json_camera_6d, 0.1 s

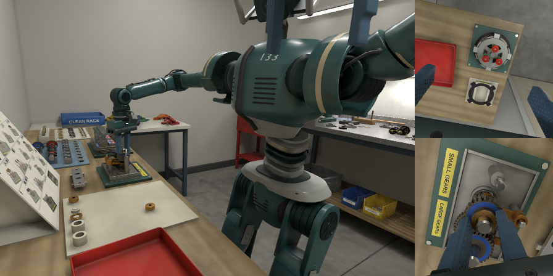R -333 45 964, -4 97 22, -48 18 -86, 29. L 128 -122 305, -3 97 23, 51 21 -83, 110. Base. Camera 379, 3 -97 -23
{"right": {"position": [-0.333, 0.045, 0.964], "rotation": [0.878, 0.138, -0.459, -0.478, 0.181, -0.860], "gripper": 0.029}, "left": {"position": [0.128, -0.122, 0.305], "rotation": [0.859, -0.089, 0.505, 0.512, 0.210, -0.833], "gripper": 0.110}, "base": [0.000, 0.000, 0.000]}

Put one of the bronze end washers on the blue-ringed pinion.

{"right": {"position": [-0.333, 0.051, 0.965], "rotation": [0.878, 0.138, -0.458, -0.477, 0.181, -0.860], "gripper": 0.001}, "left": {"position": [0.128, -0.122, 0.305], "rotation": [0.859, -0.089, 0.505, 0.512, 0.210, -0.833], "gripper": 0.110}, "base": [0.000, 0.000, 0.000]}
